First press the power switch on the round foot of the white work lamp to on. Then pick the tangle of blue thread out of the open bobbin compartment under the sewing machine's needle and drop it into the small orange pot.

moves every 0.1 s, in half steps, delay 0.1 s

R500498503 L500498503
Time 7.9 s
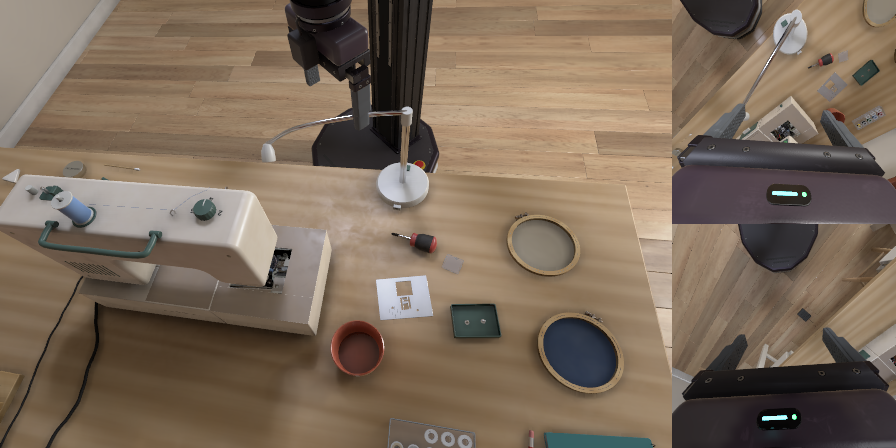C560 R432606455500600500558500419110e435507532 L493602358500600500558500419110e550523408

R500494503 L500492503
R500480503e500482497 L500478503e496482499
R502462504e500466497 L502462504e497464497
R502452504e500458497 L502452504e496456499
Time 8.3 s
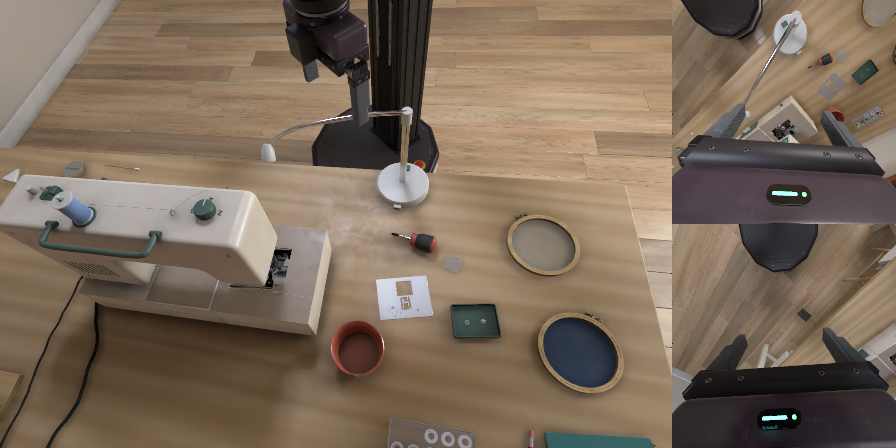C560 R432603455500600500558500419110e435506532 L492599358500600500558500419110e549521408

R502452504e501458499 L502450504e494456500
R500456503e501460496 L500454503e494458498
R500468503e497462492 L500466503e497464495
R500486503e495476490 Le498478493
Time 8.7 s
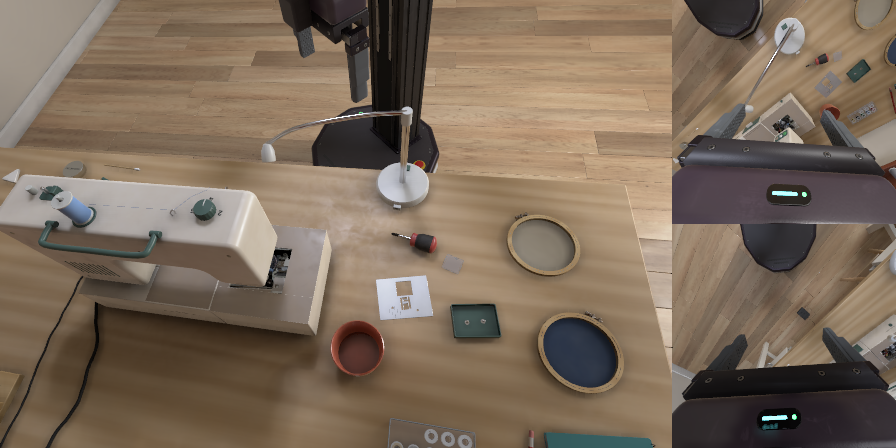C560 R432593455500600500558500419110e435496533 L493589358500600500558500419110e549512409

hold
hold
hold
hold
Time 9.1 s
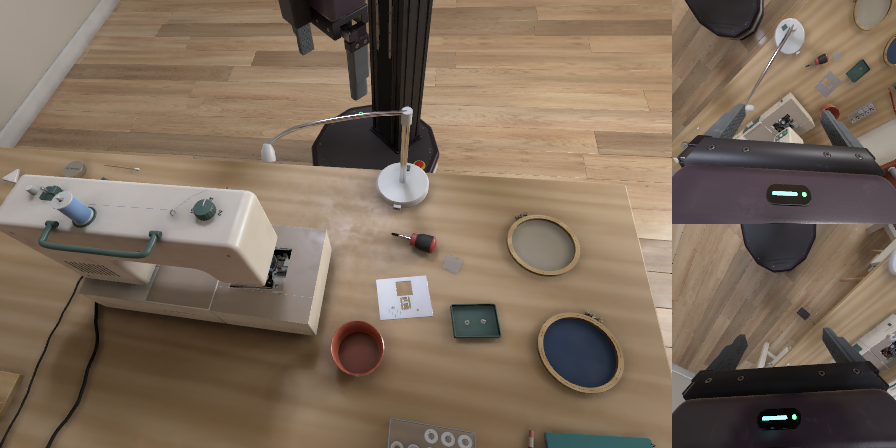C560 R432592455500600500558500419110e435493532 L493589358500600500558500419110e550509408

L512506505499510501460
L523518507497520503460
L529524507496524504460
L533526505495528506500
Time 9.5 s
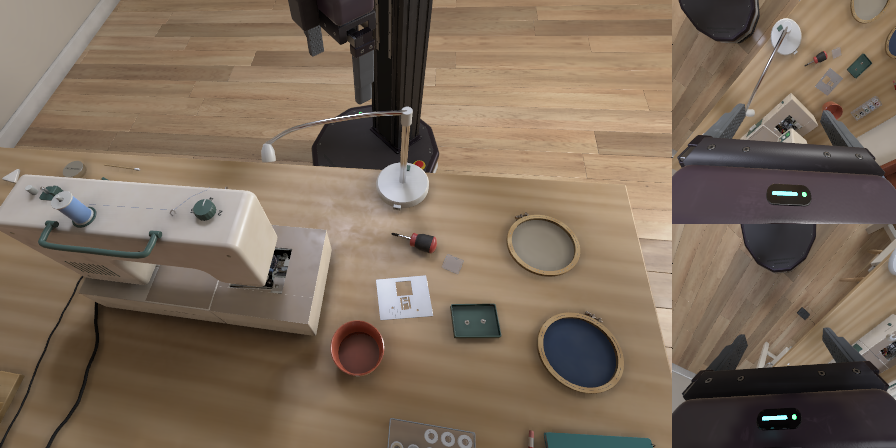C560 R432592455500600500558500419110e435493532 L496591359499600499550500413107e553510408

L542534508495538506460
L550544510493546507460
L556548510491548508460
L557550511491550508460
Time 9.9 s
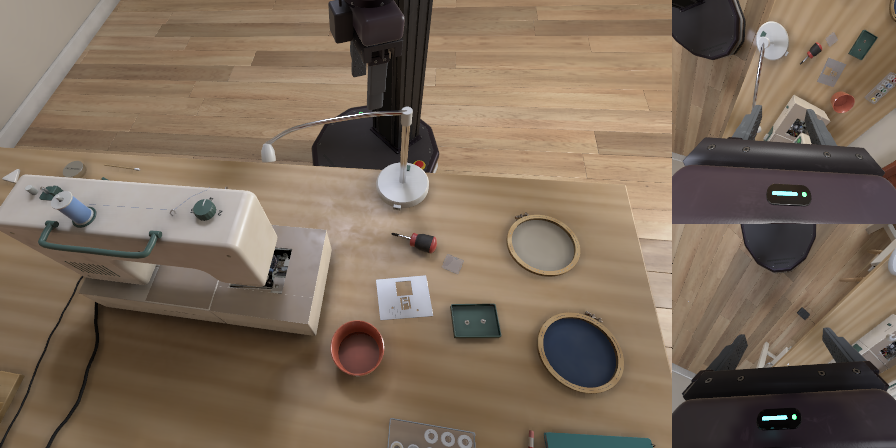C560 R432592455500600500558500419110e435493532 L505600360492600496522498402055e565516411

L557548511489550506471e545512537
L556548510488550505500e538504542
L554548511486550506500e531502541
L554548511486550506500
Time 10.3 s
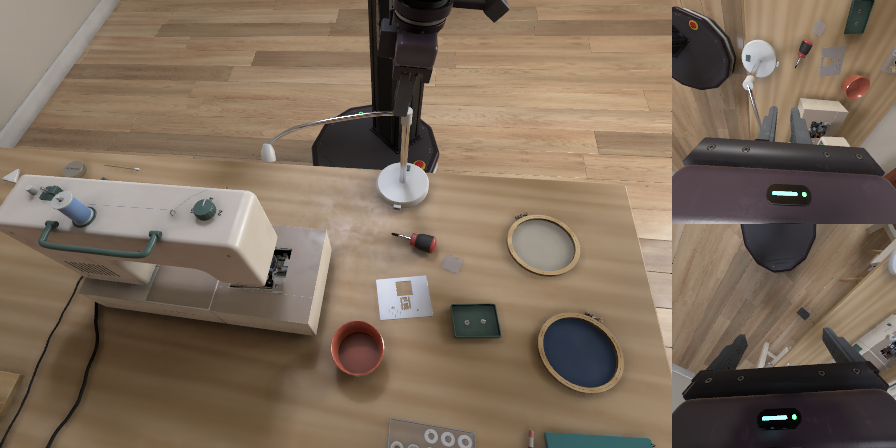C560 R432592455500600500558500419110e435493532 L517612362485598492484489402019e576519419

L559548509485548505500
L559550509483548504500
L557550511483550504500
L557550511482550502500
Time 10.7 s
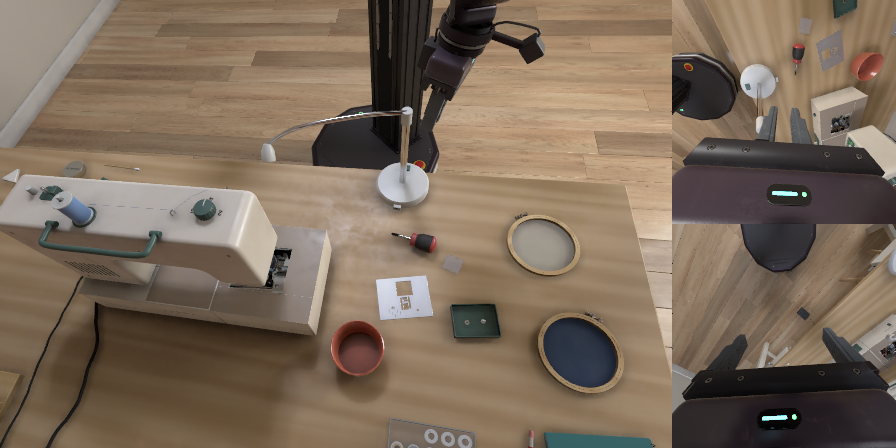C560 R432592455500600500558500419110e434493532 L530623363477596488450477416019e582519428

L556548510480548501500
L556548510480548501500
L557548511479548503500
L559548509477548501500
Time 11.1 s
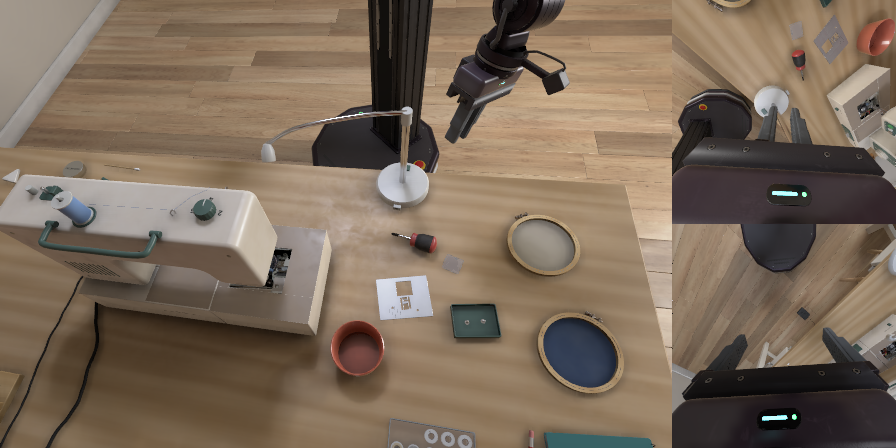C560 R432592455500600500558500419110e434493532 L542634365470594484424466444019e584520432

L557548511477548501500
L556548510477546501500
L550548510476546500500
L545546513474546499500
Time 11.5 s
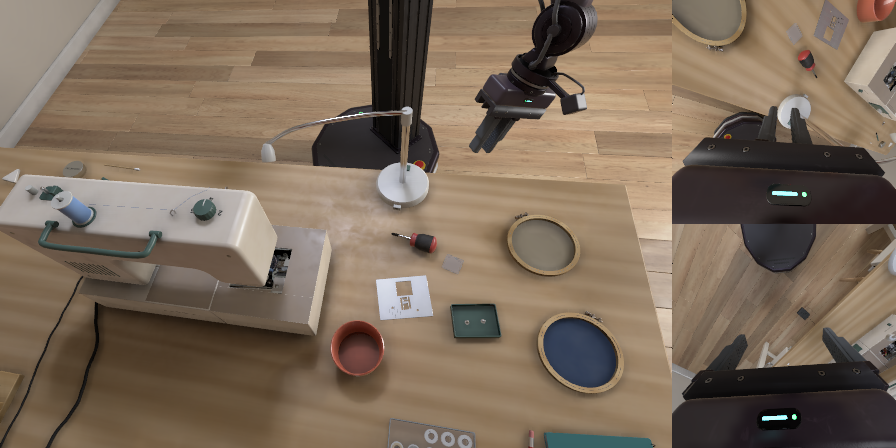C560 R432592455500600500558500419110e434493532 L554645367462590480411459480019e585522431

L535544515474546499500
L524540518472544499500
L507536522472544499500
L492534527472544499500
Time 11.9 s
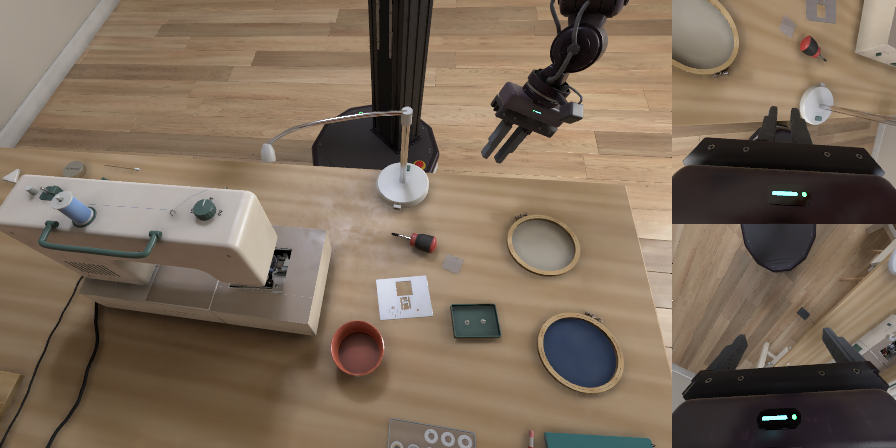C560 R432592455500600500558500419110e434493532 L561655370456586477411460520019e586528427

L472530531470542497500
L452524535469542496500
L429518541469542496500e499518483
L413516546469540496500e497520479
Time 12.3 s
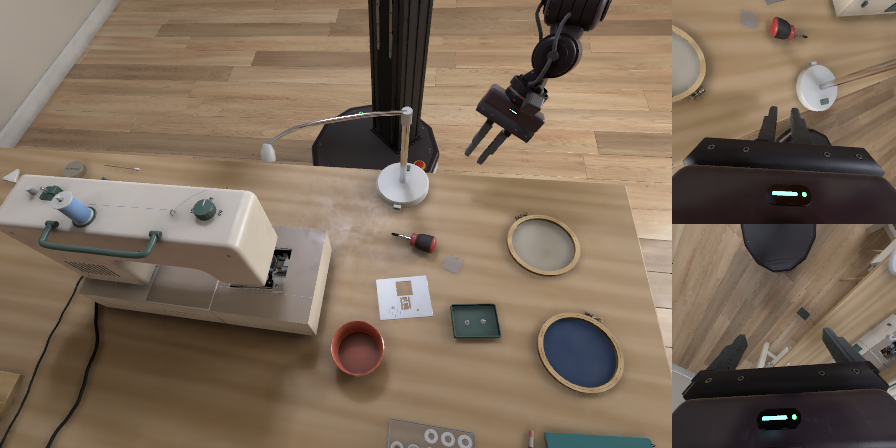C560 R432592455500600500558500419110e434493532 L553662376449582473423470556019e587532422

L405514549469538496500e496522475
L404512548469538496500e496528472
L413510543471534496500
L427508537476528497500
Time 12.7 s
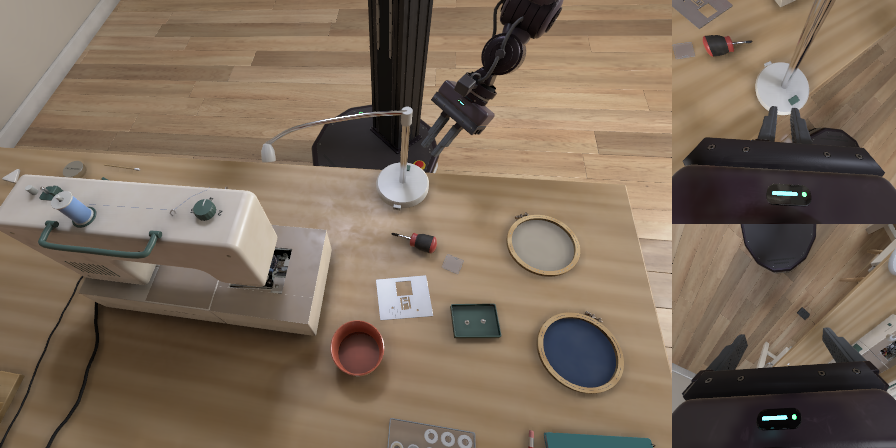C560 R432592455500600500558500419110e434493532 L532665386444577470442489581019e586537417

L449506527483520498500
L468502517490514499500
L485500511496506499500
hold
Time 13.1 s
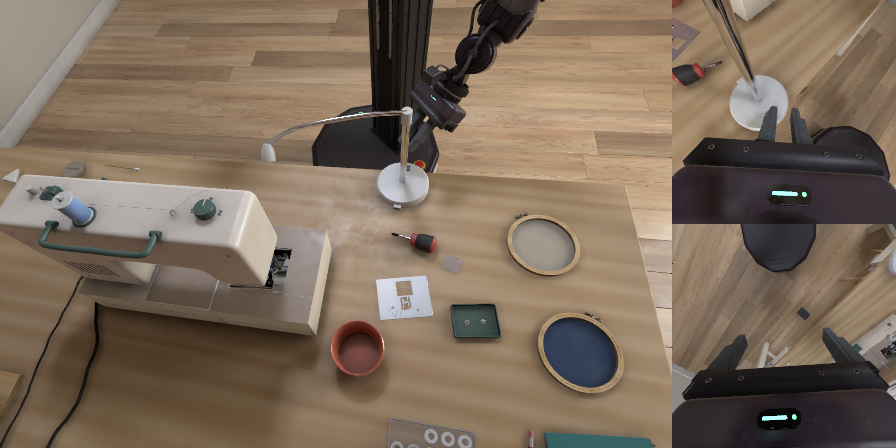C560 R432592455500600500558500419110e435493532 L522666391441574469454500589019e584542412

hold
L501498501
hold
hold
L500498503
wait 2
L494506500
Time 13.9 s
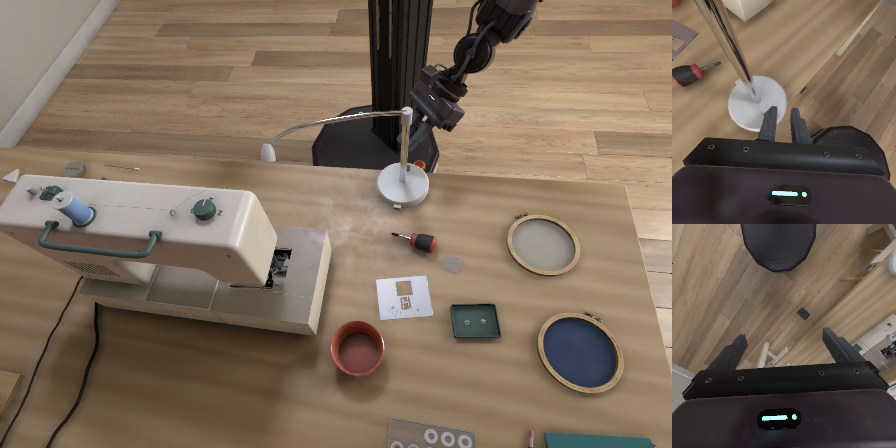C560 R432592455500600500558500419110e435493532 L522666391441574469453500588019e584542412

L488516495
L481526491499502501500
L480532490
L486528495
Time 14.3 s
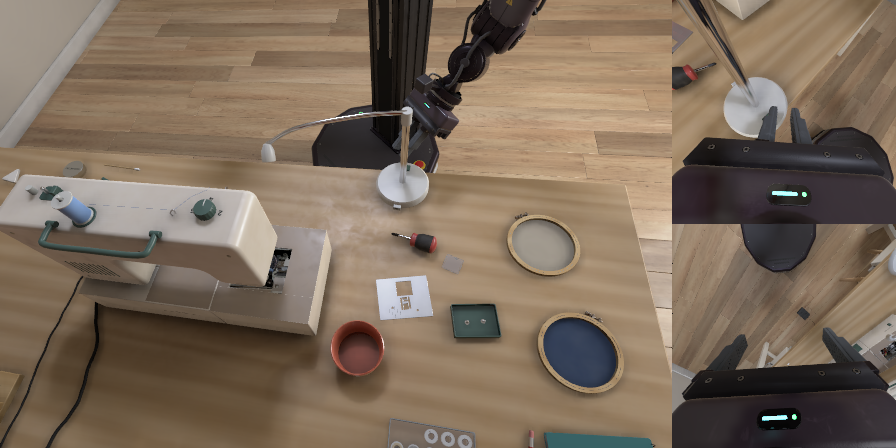C560 R432592455500600500558500419110e435493532 L519671389440574469454500589019e583546409

L493520499
L499514501
L500512503e488512484
Le489508488
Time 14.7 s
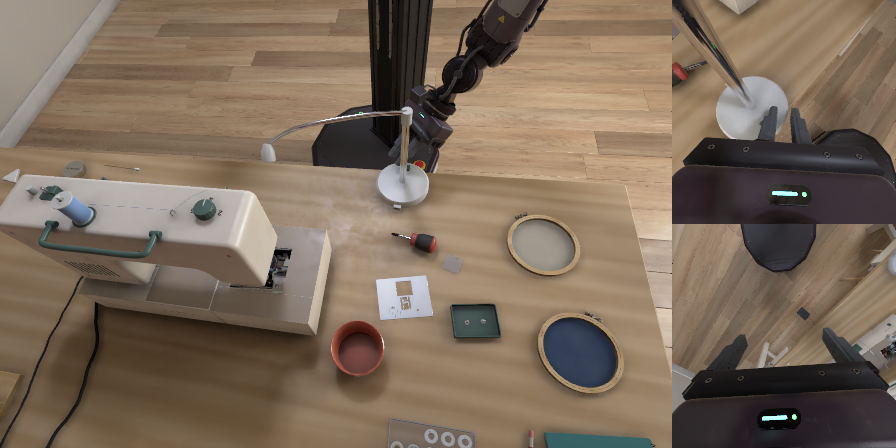C560 R432592455500600500558500419110e435493532 L517675388440574469454500589019e581552404

hold
hold
hold
L507492504
L513478506
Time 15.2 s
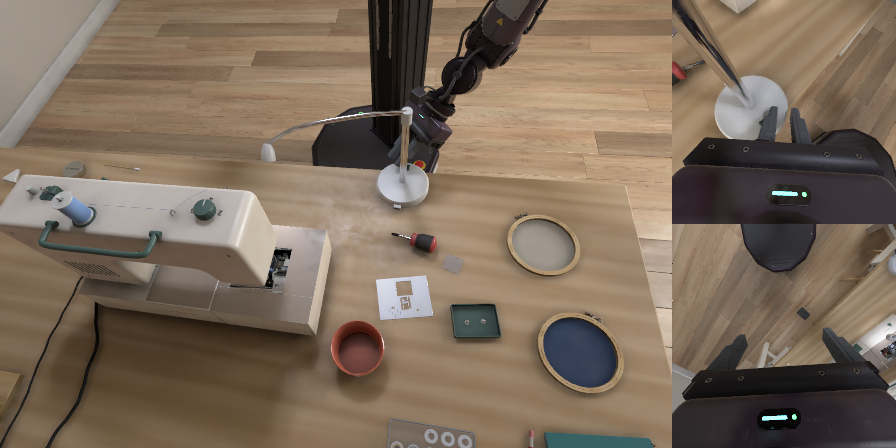C560 R432592455500600500558500419110e435493532 L517676389440574469454500589018e579553403

L516450512501502499500
L516428515503504500500
L507408517510512504500
L495396517517524507500
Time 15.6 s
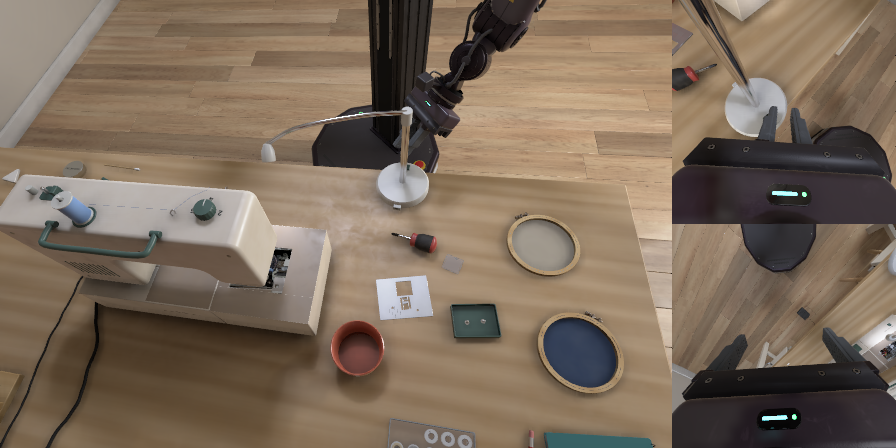C560 R432592455500600500559500419110e435493532 L520666390440574471455499589019e583542410

L485392516523532510500
L480392514525534511500e486426555
L478390513524534516500
L477388511522534520500
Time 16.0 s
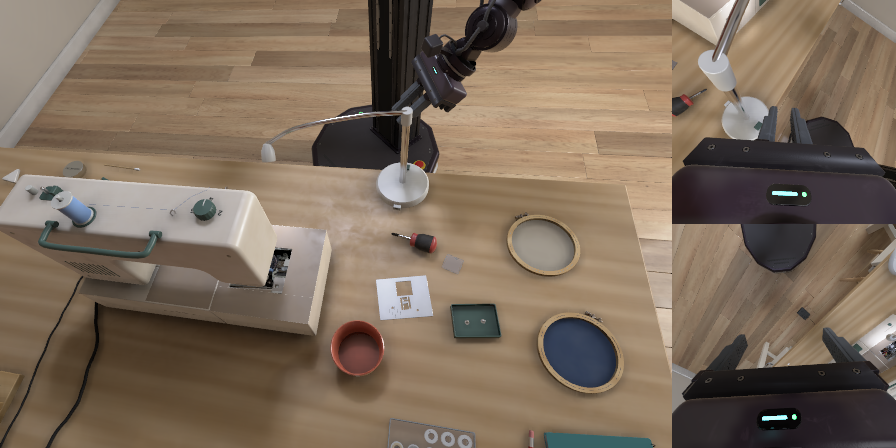C560 R432592455500600500558500419110e435493532 L518643393432573496476483595019e581522424

L470390500521532524500
L462396485520528529500
L454412462516524530500
L445432438512516532500
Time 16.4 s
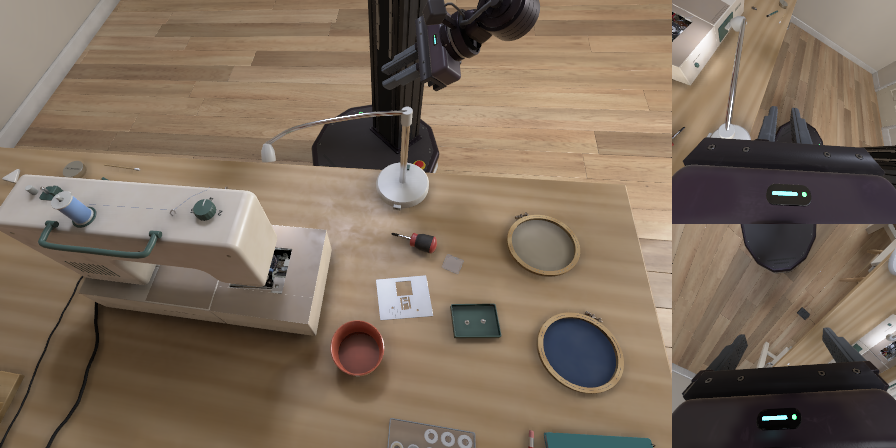C560 R432592455500600500558500419110e435493532 L511620393423559524503466594019e580517430

L442458421505508531500
L441482413500500527500
L442500408496494523500
L444512410494492519500
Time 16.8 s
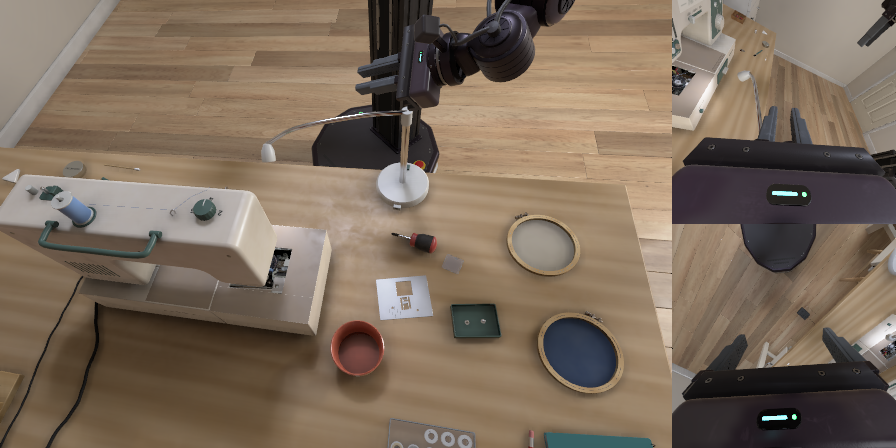C560 R432592455500600500558500419110e434493532 L499610376414540532517463591019e585533419

L447520410494490519500
L448524408494488516500
L449528407492488515500
L449532409491490513500
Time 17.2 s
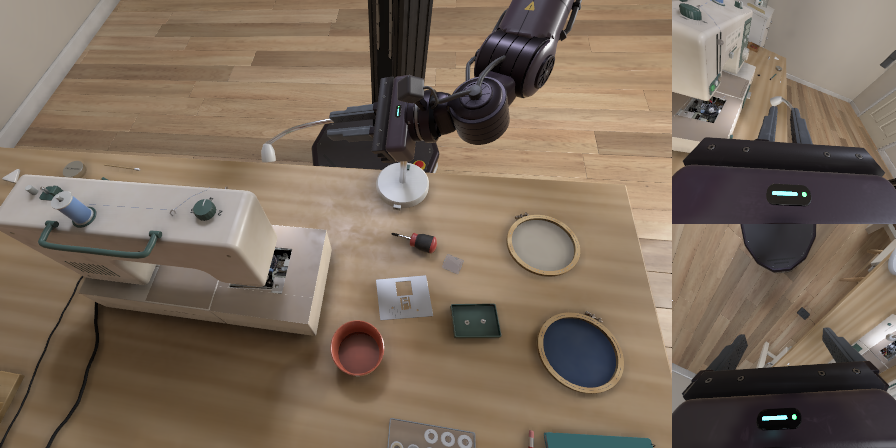C560 R432592455500600500558500419110e434493532 L488614355408529526516469594019e581550405

L450540412491490508500
L451548416487492502500
L454560422483494495500
L456572429481496488500
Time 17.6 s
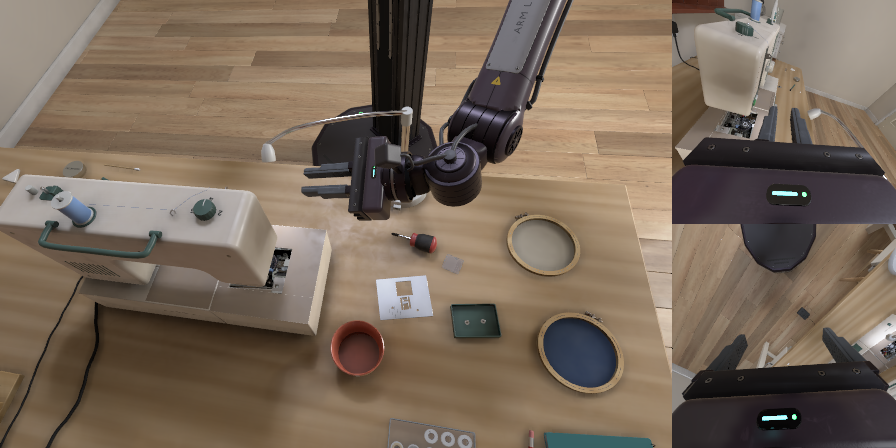C560 R432592455500600500558500419110e434493532 L477623335405525519513477596019e568565393

L463584440477498477500
L467594452474500469500
L475588462475504467500
L481578470478506470500
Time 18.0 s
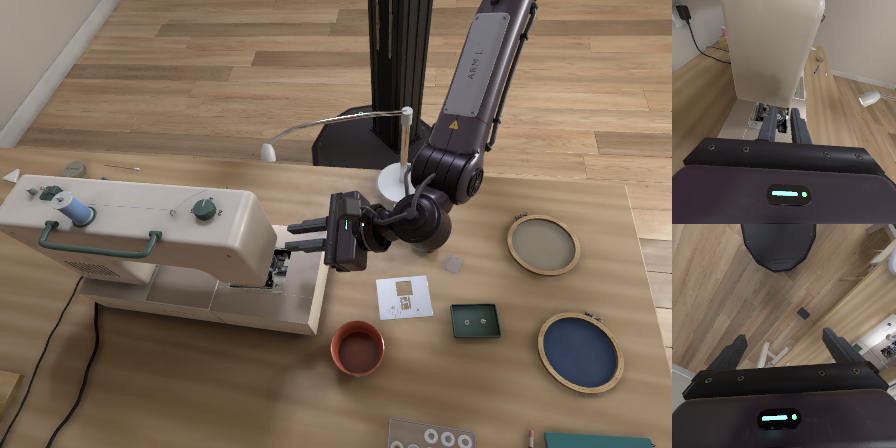C560 R432592455500600500558500419110e435493532 L468641321410541513510490599019e552573386

L487554478485502478500
L494530489491500486500
L499512499495500493500
L500502503
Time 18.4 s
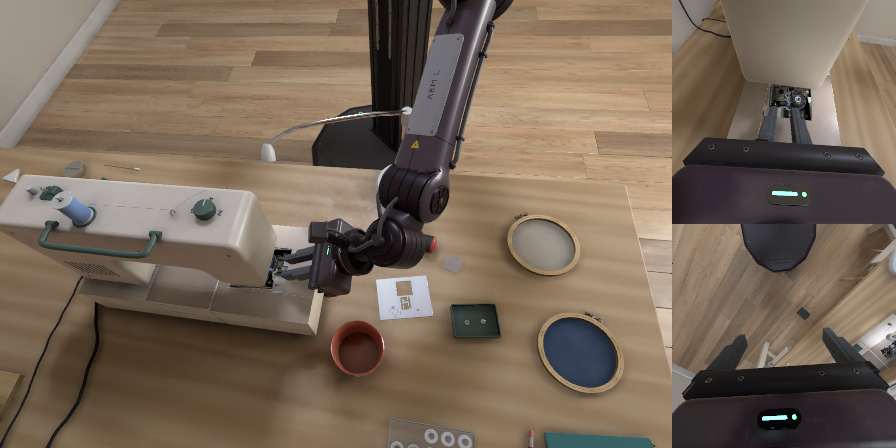C560 R432592455500600500558500419110e435493532 L465654316418556510512500599019e541576383

L500498503
L500498503
hold
hold
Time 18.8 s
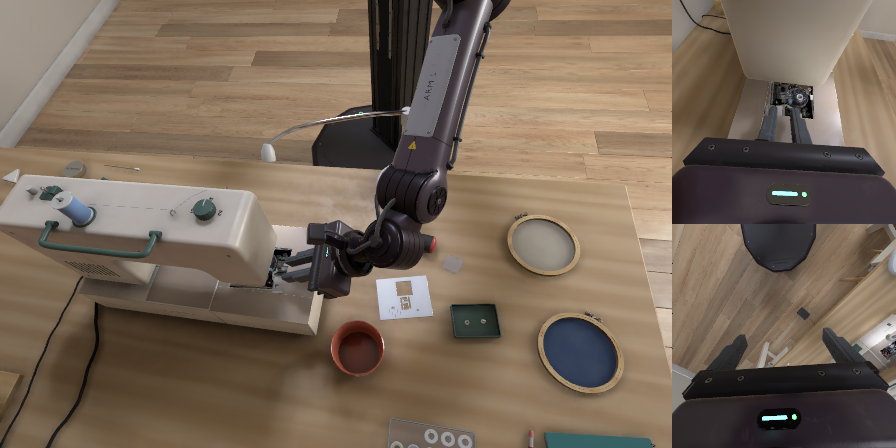C560 R432592455500600500558500419110e435493532 L465655316419557510512500599019e540576383

hold
hold
L502494504
L502494507
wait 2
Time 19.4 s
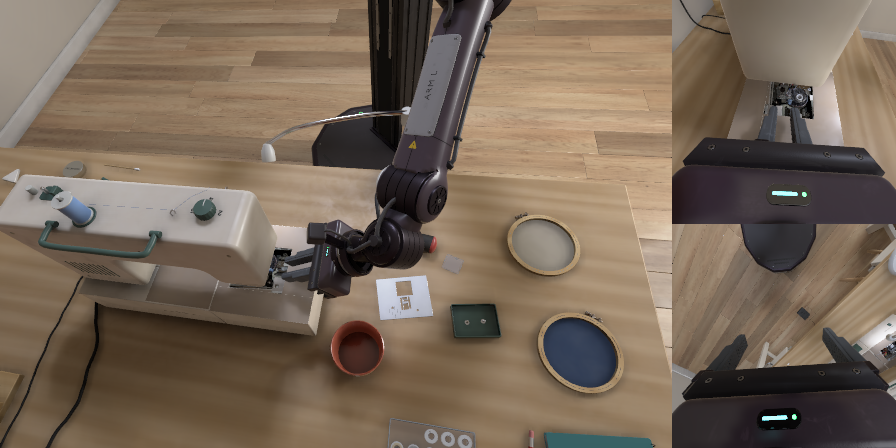C560 R432592455500600500558500419110e435493532 L465654316419557510512500599019e540576383

hold
L492502503
L480508504
L473514506
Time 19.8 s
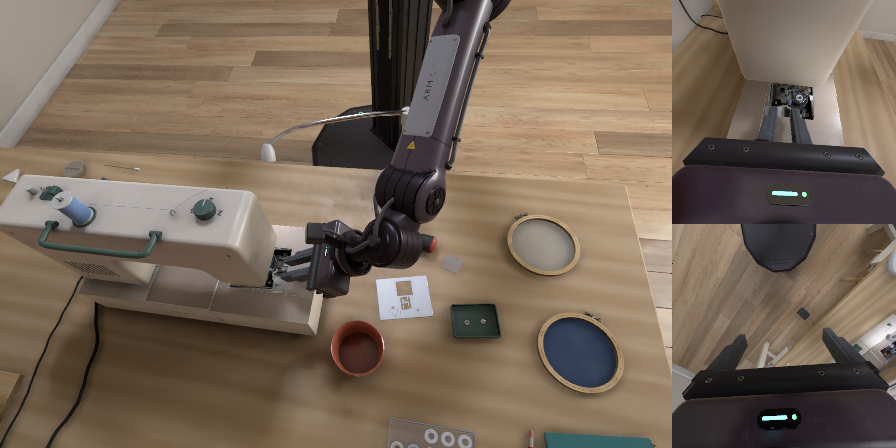C560 R432592455500600500558500419110e435493532 L464655316419557510512500599019e540576383

L473516506
L479512505
L488510505
L490506505
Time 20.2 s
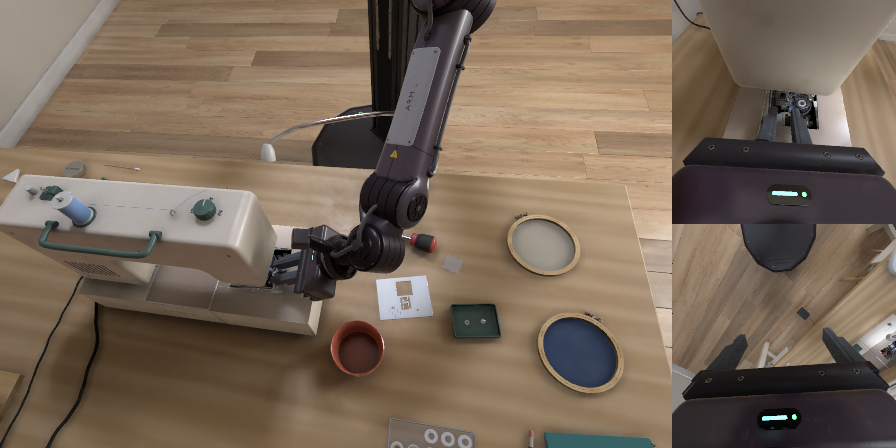C560 R432592455500600500558500419110e435493532 L459659316419557510512500599019e535580383

L492504506500502500500
L496502504
hold
hold
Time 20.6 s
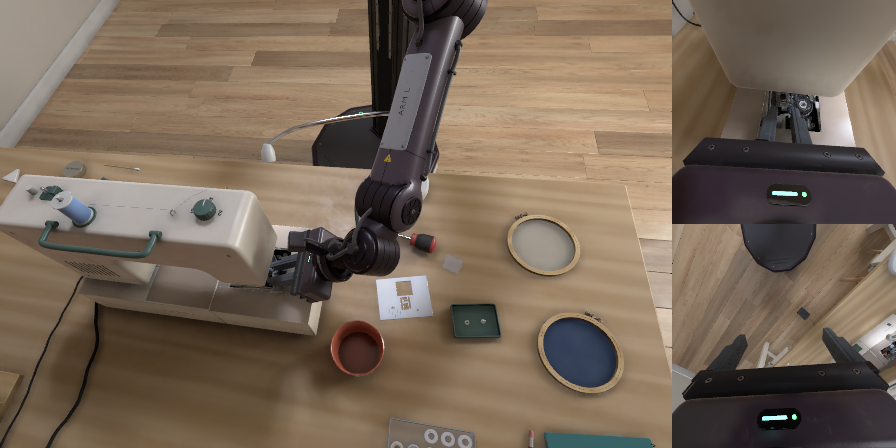C560 R432592455500600500558500419110e435493532 L457660316419557511513500599019e532582383

hold
L502496504499500499495
hold
L502496504500500500495
hold
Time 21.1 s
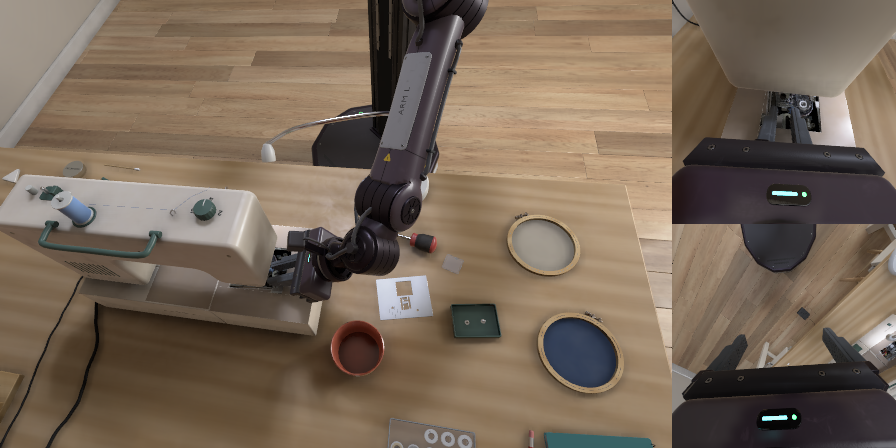C560 R432592455500600500558500419110e435493532 L457660316419558511513500599019e532582383

L499496504500500500495
L499496504
L502496504500500500497
L502496504
